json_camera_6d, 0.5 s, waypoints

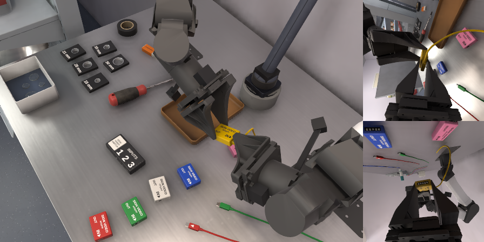R 73 17 650, 63 78 5, 68 -58 44, 34. L 112 38 617, -69 -30 66, 26 74 62, 18. Camera 656, 4 -59 -81
{"right": {"position": [0.073, 0.017, 0.650], "rotation": [-0.373, 0.242, 0.896, 0.685, -0.580, 0.441], "gripper": 0.034}, "left": {"position": [0.112, 0.038, 0.617], "rotation": [0.676, -0.597, 0.433, 0.260, 0.743, 0.617], "gripper": 0.018}}

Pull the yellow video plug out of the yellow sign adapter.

{"right": {"position": [0.073, 0.017, 0.650], "rotation": [-0.374, 0.242, 0.895, 0.685, -0.579, 0.442], "gripper": 0.024}, "left": {"position": [0.118, 0.037, 0.619], "rotation": [0.686, -0.595, 0.420, 0.261, 0.739, 0.621], "gripper": 0.018}}
